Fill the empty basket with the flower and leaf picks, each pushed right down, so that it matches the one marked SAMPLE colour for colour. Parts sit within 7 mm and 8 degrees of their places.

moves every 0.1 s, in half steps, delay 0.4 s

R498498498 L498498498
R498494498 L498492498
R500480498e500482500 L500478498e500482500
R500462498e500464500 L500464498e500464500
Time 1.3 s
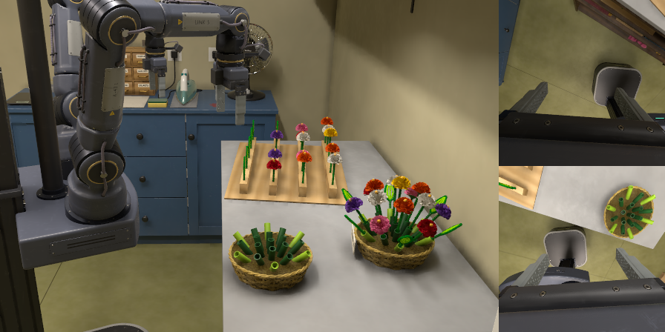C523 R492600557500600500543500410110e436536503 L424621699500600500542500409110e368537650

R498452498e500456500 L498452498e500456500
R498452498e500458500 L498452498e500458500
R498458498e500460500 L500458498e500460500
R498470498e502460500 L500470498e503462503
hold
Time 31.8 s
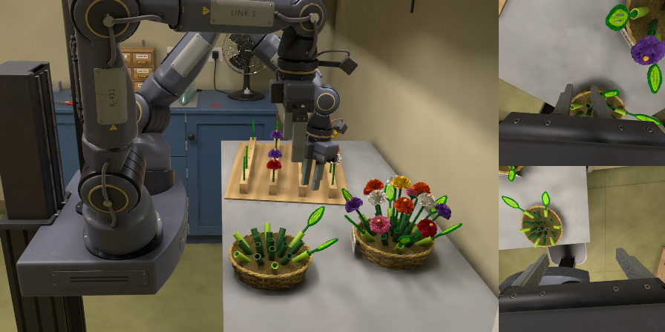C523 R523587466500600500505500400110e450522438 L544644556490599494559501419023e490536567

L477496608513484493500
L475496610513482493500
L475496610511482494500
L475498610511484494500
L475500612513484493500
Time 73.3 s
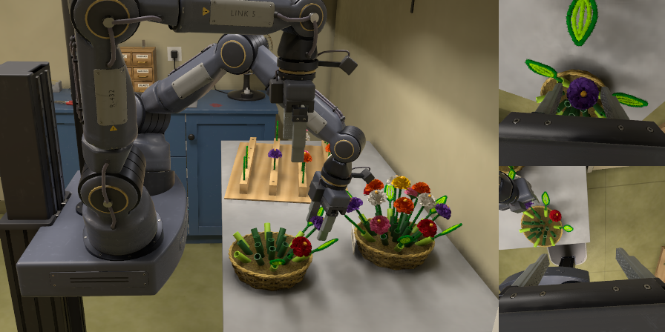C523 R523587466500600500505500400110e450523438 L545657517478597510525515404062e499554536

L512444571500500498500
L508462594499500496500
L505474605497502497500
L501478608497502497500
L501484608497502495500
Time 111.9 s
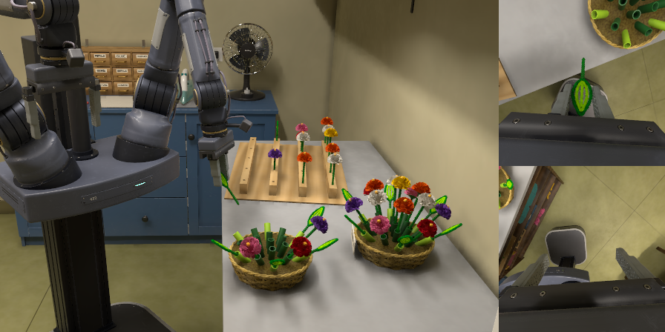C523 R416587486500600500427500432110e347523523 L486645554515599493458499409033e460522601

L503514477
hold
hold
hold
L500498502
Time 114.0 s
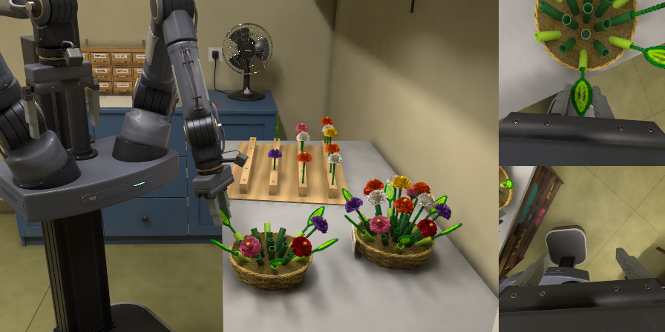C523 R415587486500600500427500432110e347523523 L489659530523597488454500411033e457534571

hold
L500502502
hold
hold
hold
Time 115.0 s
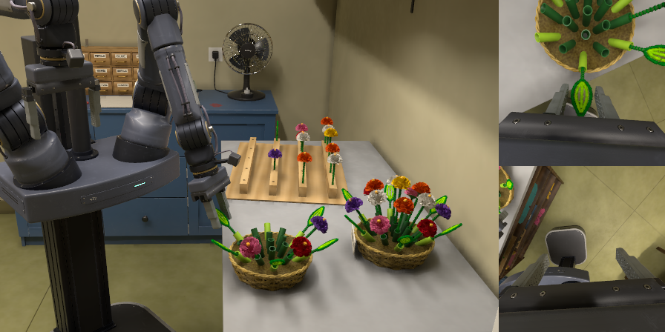C523 R416587486500600500427500432110e347523523 L489660530531594484454500411043e448535566

hold
L501498504
hold
L499500504
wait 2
L493476506
L488454513
L495440534
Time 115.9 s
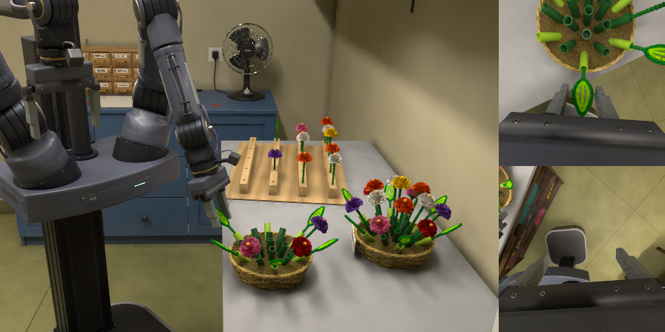C523 R416587486500600500427500432110e347523523 L489660531531594484454500411043e447535566

L510442557500500500503
L531454577500498500500
L551472591502496502500
L558484596503496503500
L558488596501494506500
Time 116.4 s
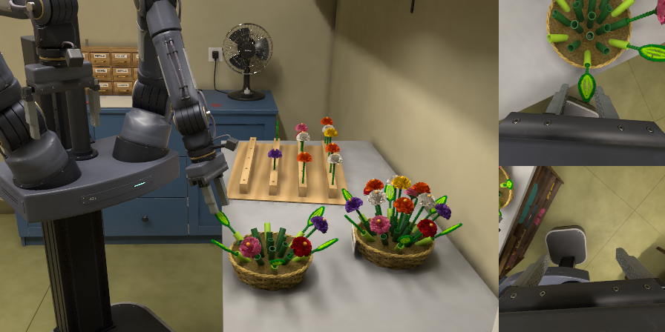C523 R415587486500600500427500432110e347523523 L488649537531594483454499411043e447527579

L556488596501494506500
L556490598503492505500
L554492599503492505500
L554492599501492506500
L553492601501492506500
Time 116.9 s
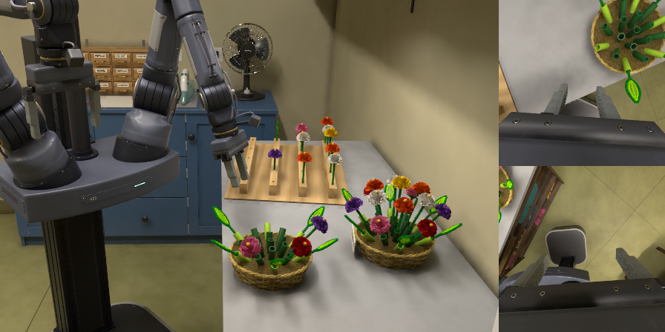C523 R416587486500600500427500432110e347523523 L503644562527595486458499409046e460522602

L549494602503494505500
L545494601503494505500
L545496603503492505500
L541496602503492505500
L537496602503494505500
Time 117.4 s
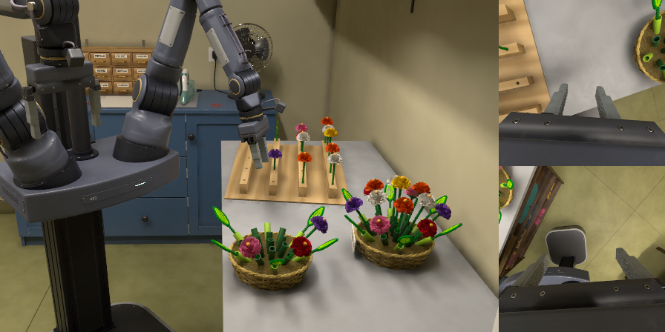C523 R416587486500600500427500432110e347523523 L518642589523597489464498407046e466523622

L536496609501494506500
L532498608501494506500
L528500610503492505500
L524500611503492505500
L520500610503494505500
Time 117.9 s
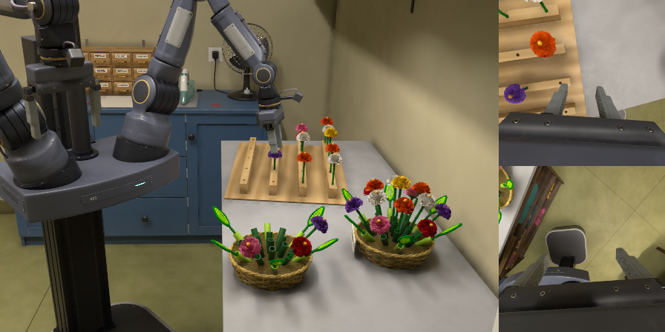C523 R416587486500600500427500432110e347523523 L528641615518598492470498405046e467524628

L519500613503494505500
L514500610501494506500
L510502610501494506500
L506502613503492505500
L504502612503492505500
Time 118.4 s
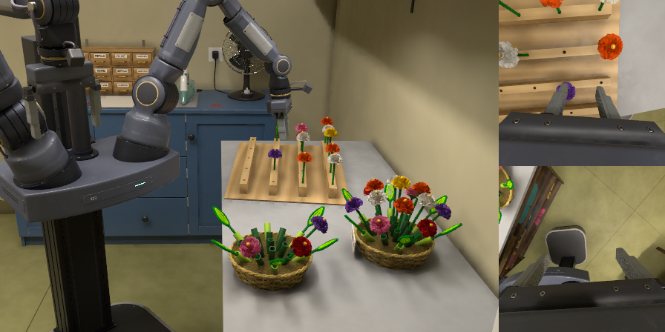C523 R416587486500600500427500432110e347523523 L536642648512599495477498403046e476529631

L502502610503494505500
L499504615503492505500
L496506613503492505500
L495506610503494505500
L493508610503494505500
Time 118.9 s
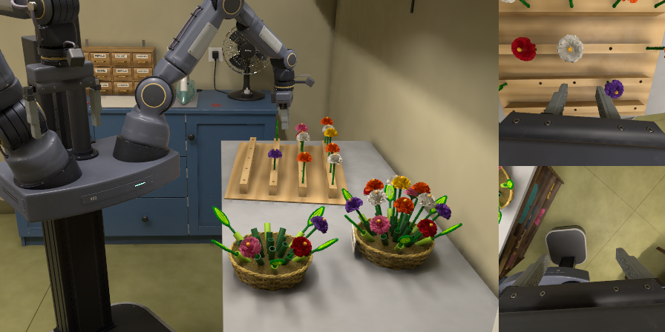C523 R416587486500600500427500432110e347523523 L538643678506600497483498401046e487538637

L491510608501494504500
L491514610500496502500
L492518602502496502500
L493522579
L495522552
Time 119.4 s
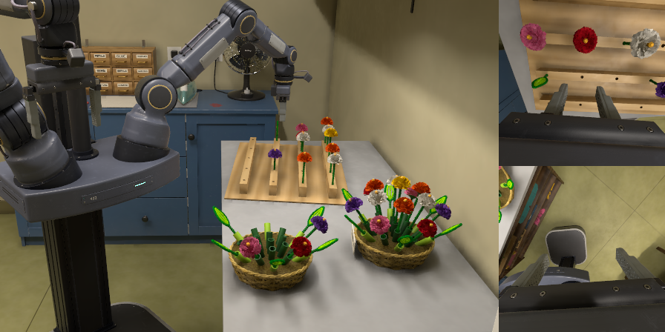C523 R416587486500600500427500432110e347523523 L537645708501600499489499401046e496553651

L495514526
L496504509
L498498500
L498498498500500500500
hold
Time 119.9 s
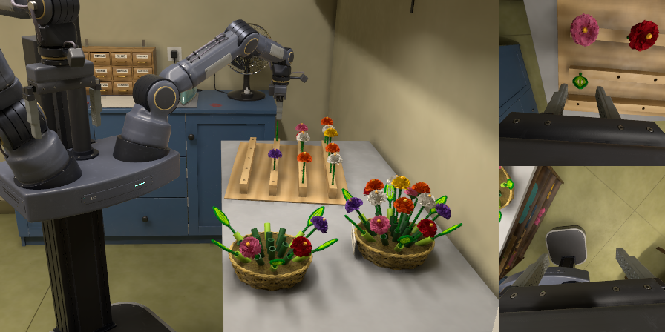C523 R416587486500600500427500432110e347523523 L536651727500600500491499400046e498567663

L498500500
L494516499
L491534498
L491548498
L496552499
L498546498
L500534500
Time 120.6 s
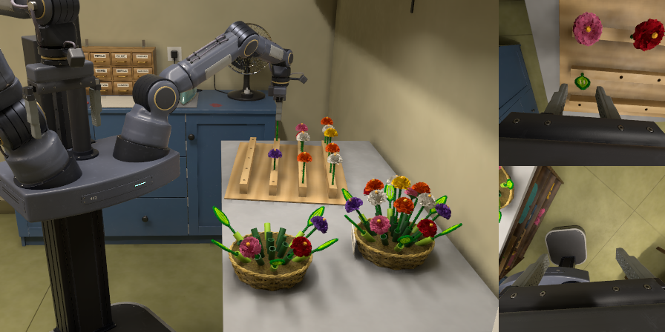C523 R416587486500600500427500432110e347523523 L535653727500600500491500400046e498568664

L498518498
L498504500
hold
L498498500502500500460
L498498498500500500460
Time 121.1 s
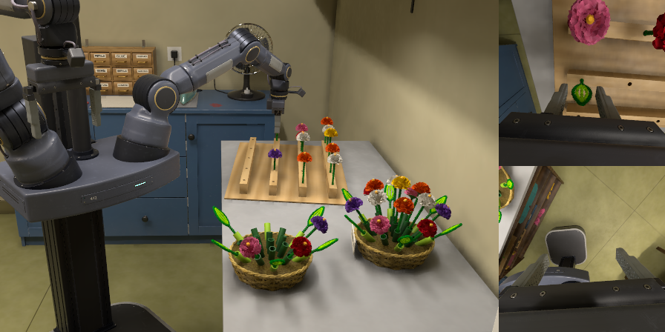C523 R416587486500600500427500432110e347523523 L535665727500600499491499400046e499573665

L498496498500500500460
hold
L498498500500500500466
hold
hold
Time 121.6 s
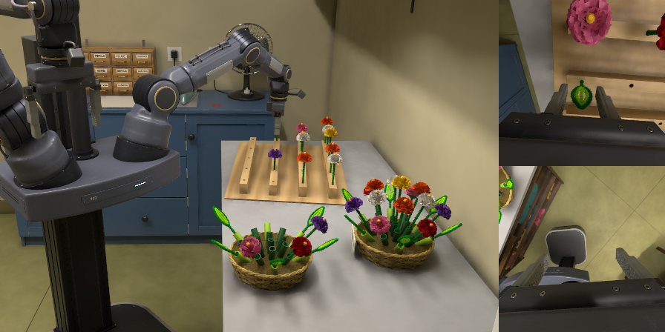C523 R416587486500600500427500432110e347523523 L535666727500600500491500400034e500573665

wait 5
L497496497
hold
hold
hold
L498478498
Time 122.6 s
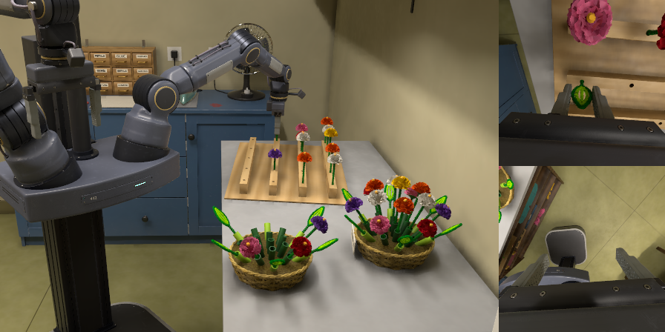C523 R416587486500600500427500432110e347523523 L535666727500600500491500400033e500573665

L498454498
L499428494
L499418488
L504422460498496500500e496448462
L507432429497492503500
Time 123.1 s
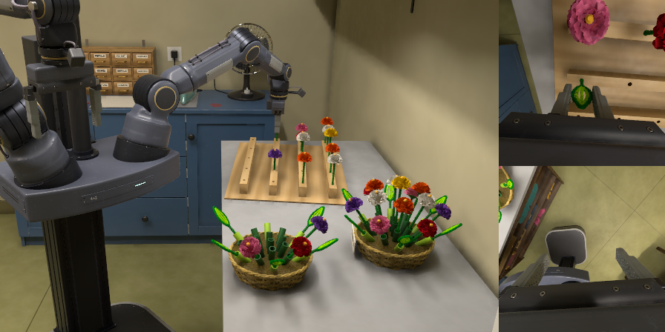C523 R416587486500600500427500432110e347523523 L535662727500600500491500400033e499572665

L510446408493484508500
L511462401492478510500
L512472397490474510500
L511476393487470513500
L508480396487468513500
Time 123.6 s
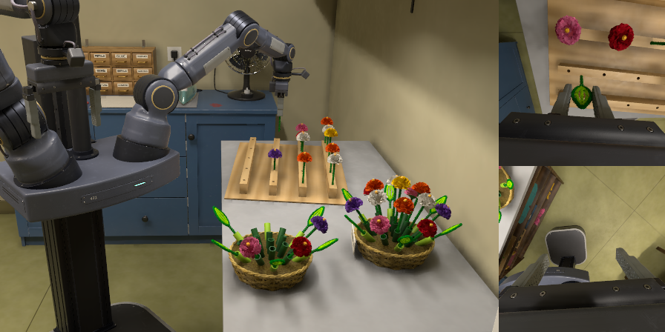C523 R416587486500600500427500432110e347523523 L536642713498600498498498400033e497556653

L508484396487468513500
L505486392487468513500
L504488395487468513500
L500492396487468513500
L497494394487468513500
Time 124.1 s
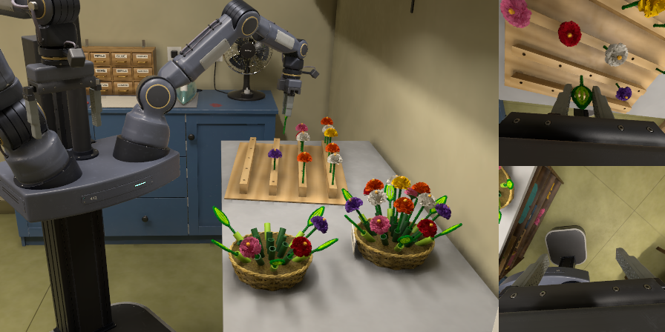C523 R416587486500600500427500432110e347523523 L540636684489598485526489404033e497548641

L494494397487468513500
L489496396487468513500
L487498396488466513500e487480470
L486498397488466511500e485480470
L482500398486468511500
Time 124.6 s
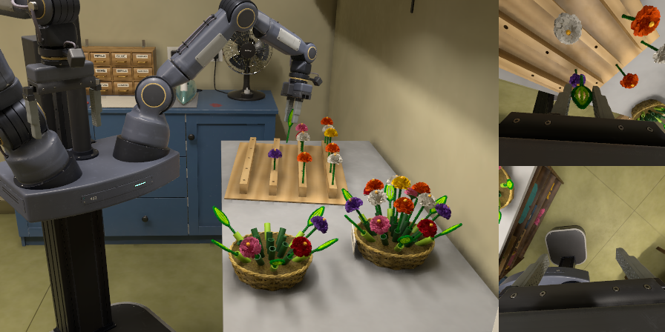C523 R416587486500600500427500432110e347523523 L541635656484594470555483418033e495543632

L477502396487468513500
L475504397487468513500
L473506397488468513500
L471506396488468511500
L469508394486468511500
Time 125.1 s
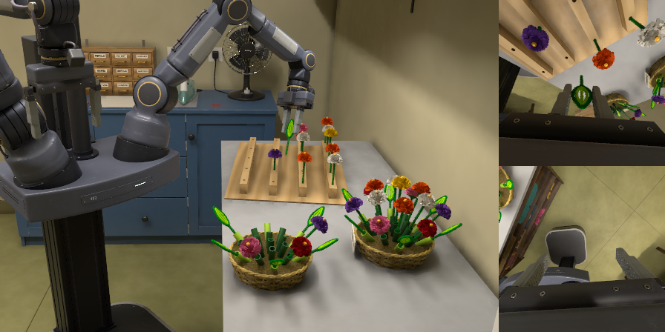C523 R416587486500600500427500432110e347523523 L537635627485587454580483442033e490537625

L468510399487468513500
L466512401487468513500
L464512401488470511500
L464514399488470511500
L466518401490472510500
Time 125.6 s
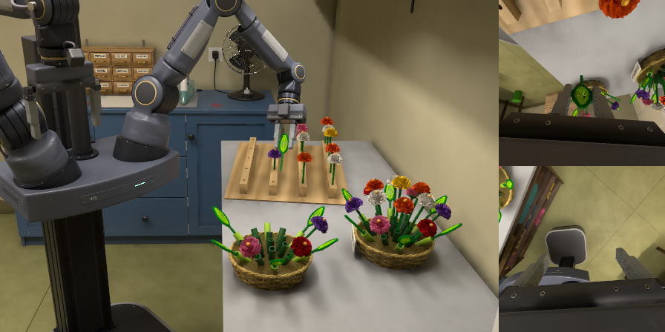C523 R416587486500600500427500432110e347523523 L530637601490580441594488468033e485533623

L466522401490476510500
L468524403492480508500
L474526409495486503500
L482528428496492501500
L491524451498498500500
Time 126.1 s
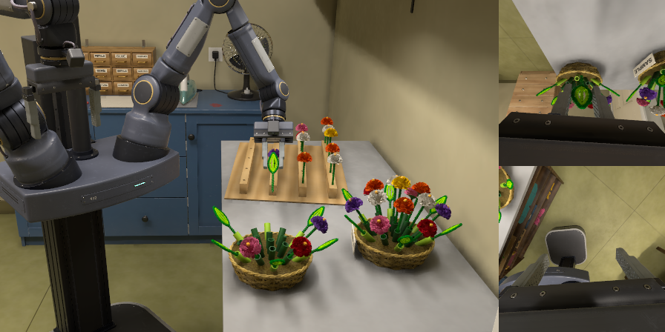C523 R416587486500600500427500432110e347523523 L520643571500573431600498498033e483532618

L496514474
hold
hold
hold
hold
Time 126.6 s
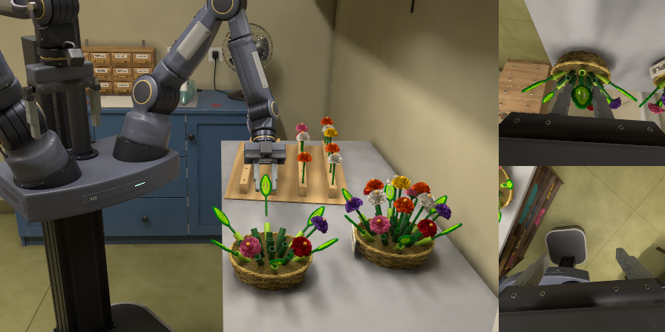C523 R416587486500600500427500432110e347523523 L516650554503571429600501504033e489536611

hold
L501506496
L502514491502500500500
L501520485
L500522480
L499524476500498498500
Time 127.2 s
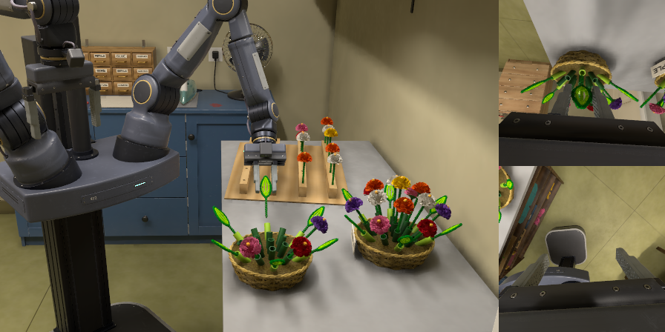C523 R416587486500600500427500432110e347522523 L517650554503571429600500504033e489536610

L501524475e516520472
L500520480
L499516484
L498508492
L499506494
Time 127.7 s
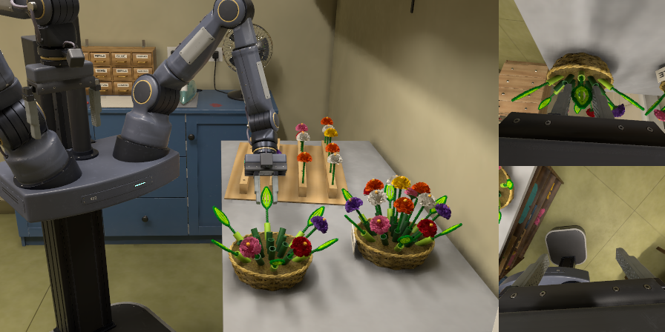C523 R416587486500600500427500432110e347522523 L517657548504571430600500505033e494541604

hold
hold
L498508500492502500500
L497508507482502500510
L499506504485500499500
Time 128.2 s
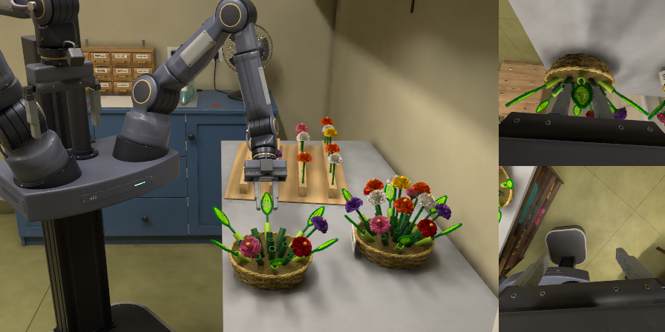C523 R416587486500600500427500432110e347522523 L517658546504571430600499505033e495543603

L498504502
hold
hold
hold
hold
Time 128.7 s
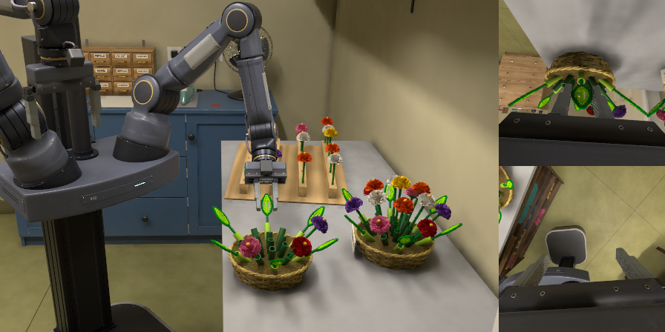C523 R416587486500600500427500432110e347523523 L517659547504564423600499505038e498546604

hold
hold
L498498502
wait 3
L496486519
L496470538
L499458560500502500500
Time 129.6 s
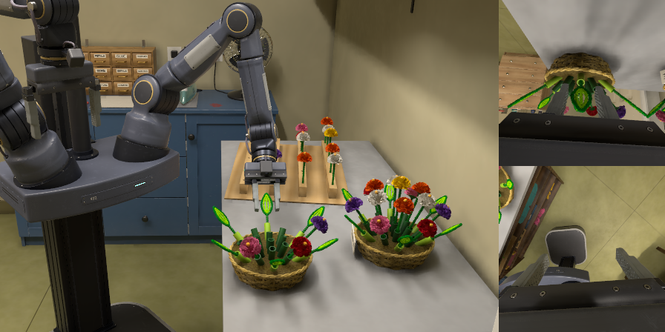C523 R416587486500600500427500432110e347522523 L517659547504564424600499505043e499546604

L501454578504504499520
L501462588511512495500
L504472593519520492500
L508480592523524491500
L510484590525526491500
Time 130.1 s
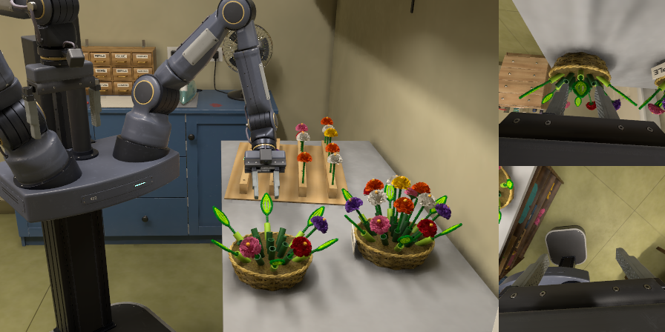C523 R416587486500600500427500432110e347522523 L517652559503565424600499503043e493539613

L509488586525526491500
L509490588526526488500
L509490586526526488500
L509492588524526489500
L510494590525526491500
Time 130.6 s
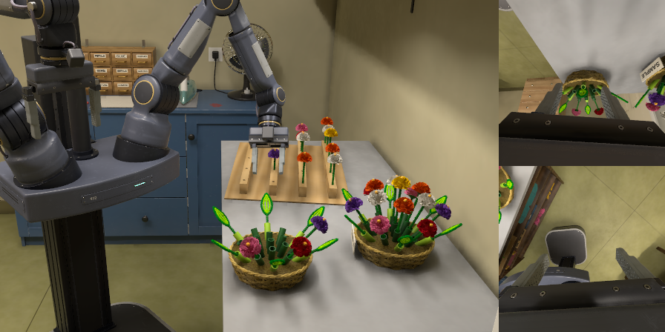C523 R416587486500600500427500432110e347522523 L519646584495579439598492481063e484532619

L509494588526524490500
L509496586526524488500
L511496586524526489500
L511498588525526491500
L509500588525524491500
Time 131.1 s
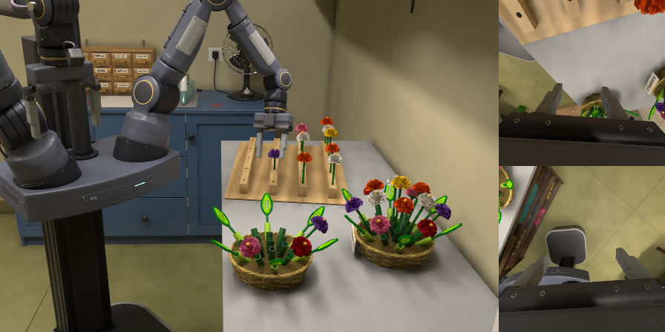C523 R416587486500600500427500432110e347522523 L522644605492590458591489459063e480529622

L509502588526524488500
L509506588526526488500
L510512590523524491500
L510518590521520491500
L507524570513512493500
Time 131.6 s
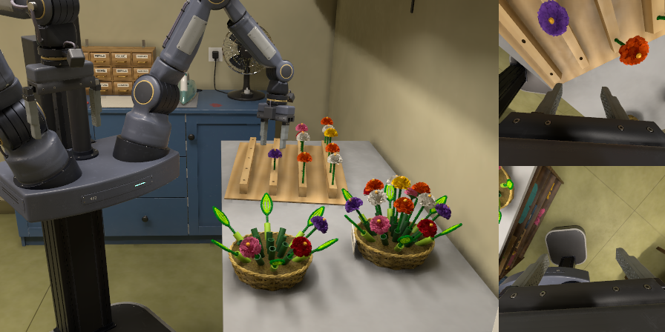C523 R416587486500600500427500432110e347522523 L525644629494598482577493437063e478528624

L504528544505506497500
L501520522
L500506508502500500500
hold
hold
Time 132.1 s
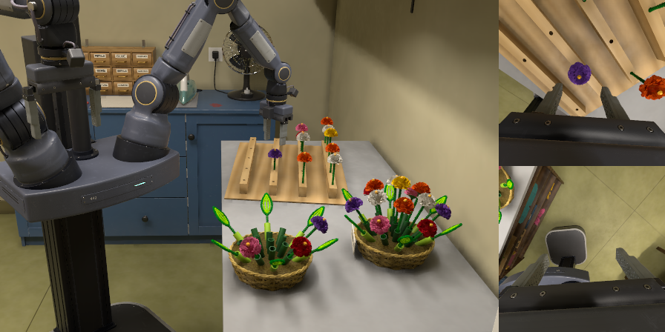C523 R416587486500600500427500432110e347522523 L527650651500600499564499424063e483532625

hold
hold
L500518500
L502538500
L500550498
L498554500
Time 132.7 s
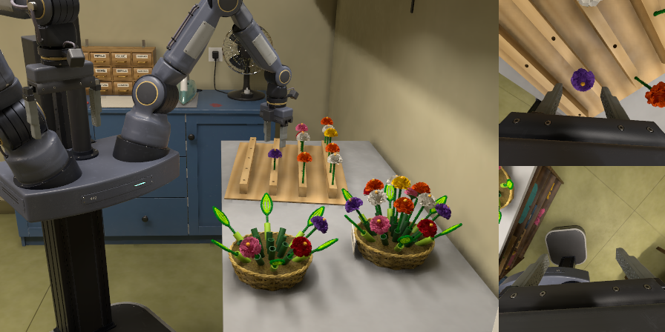C523 R416587486500600500427500432110e347522523 L528651652500600500564500424063e484533625

L498548500
L498536500
L498520500
hold
hold
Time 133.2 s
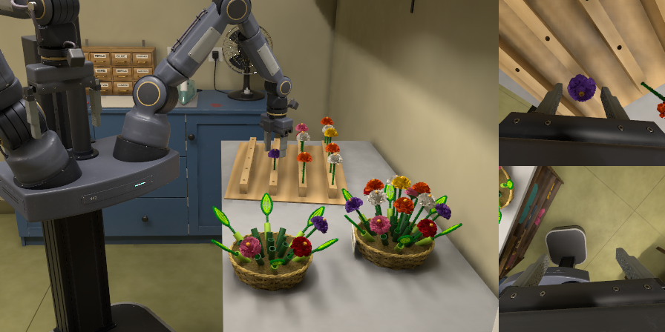C523 R416587486500600500427500432110e347522523 L528661652500600500564500424063e492538625

L498496500500500500460
L498498500500500500460
L498498500500500498460
Le501500494
L496498501500500500460
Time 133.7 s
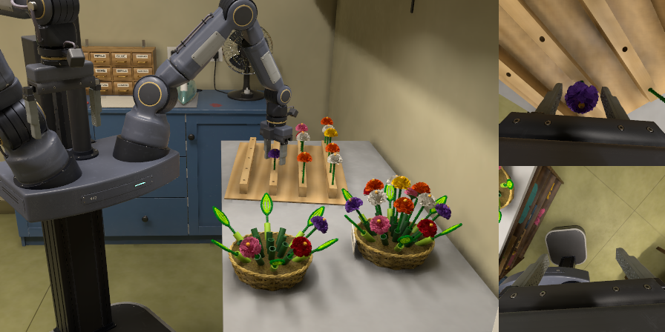C523 R416587486500600500427500432110e347522523 L528666652500600500564500424063e495542626

L498500498500502500460
L498500500500500500490
L498500500500500500490
L498500500500500500490
hold
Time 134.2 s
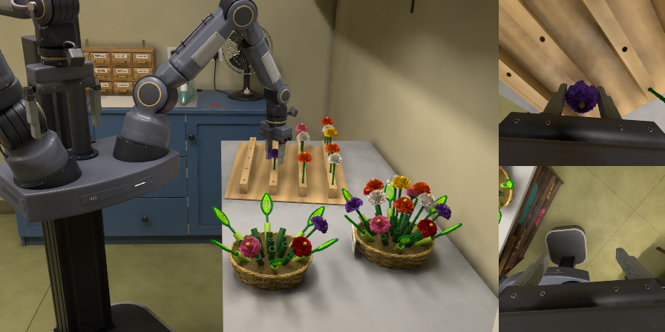C523 R416587486500600500427500432110e347523523 L528666652500600500564500423047e495542625

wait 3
L498478500
L498454498
L495430495
L492422483500502500500
L483434450500506498500
L473452422503510495500
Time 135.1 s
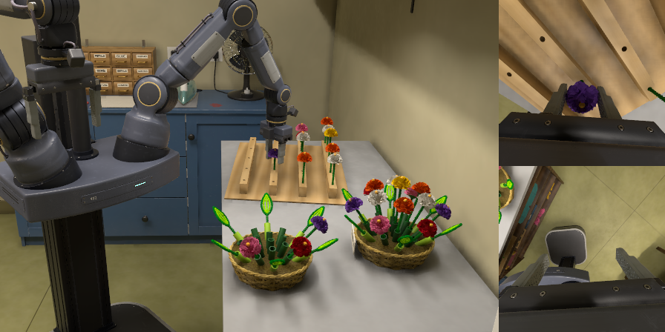C523 R416587486500600500427500432110e347523523 L528663652500600500564500423047e492539624

L467468407507516492500
L466476403507520492500
L464482403508524490500
L464484403508526488500
L464486401508526488500
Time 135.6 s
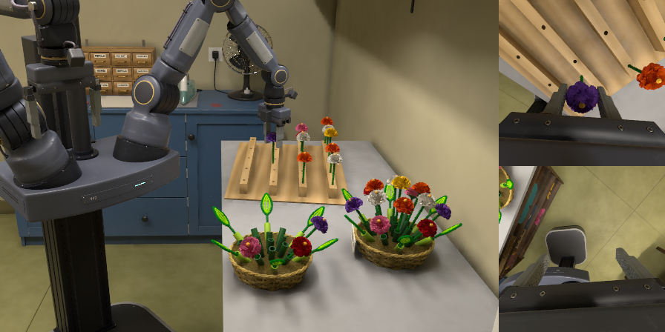C523 R416587486500600500427500432110e347523523 L524647639503600502560499420047e474526622

L464488399510526488500
L466490401509526486500
L466492401507526486500
L464492401508528488500
L464494401508528488500
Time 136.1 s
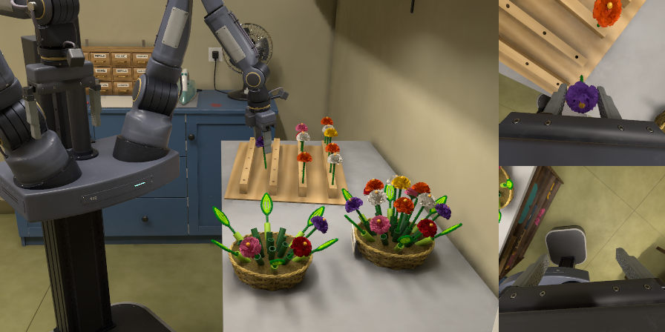C523 R416587486500600500427500432110e347523523 L515643612515599508540502408047e461521617

L464496399508526488500
L464496399510528488500
L464496399510528488500
L466498399508528488500
L466500399508528488500
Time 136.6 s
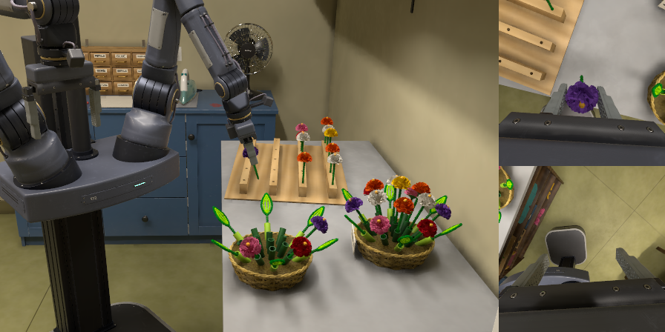C523 R416587486500600500427500432110e347523523 L506641585530595511516506401047e449520597

L466502399509530486500
L466504401509530486500
L468504401510528488500
L469506398510528488500
L471508398508528488500
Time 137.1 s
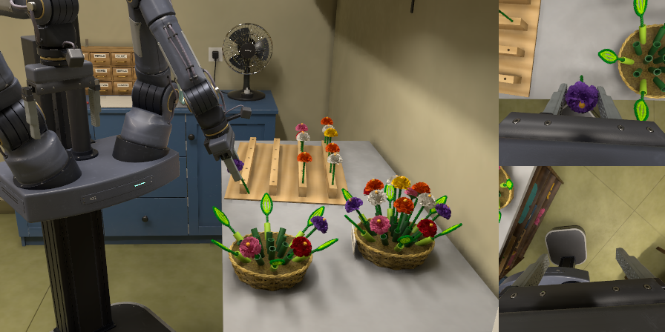C523 R416587486500600500427500432110e347523523 L497641557544589510491515402047e433527578

L476512401506524490500
L481514404505518493500
L492520428503510495500
L502522452
L505514478
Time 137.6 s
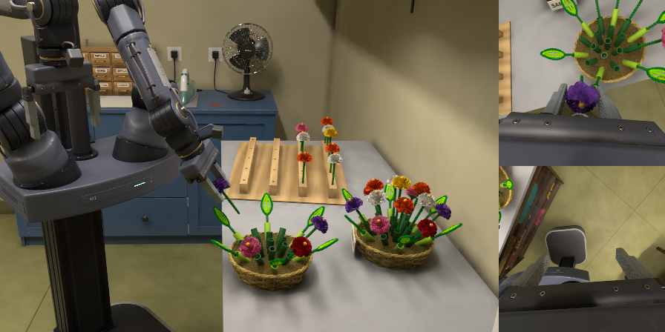C523 R416587485500600500427500432110e347523523 L488643529556583505468527409047e421537565

hold
hold
hold
hold
hold
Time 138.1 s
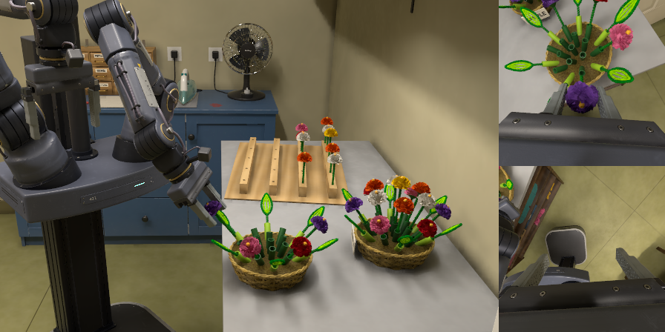C523 R416587485500600500427500432110e347523523 L487648514559581503464530412047e421544557

L503498503
hold
hold
hold
L507506505
L513516505498502500500
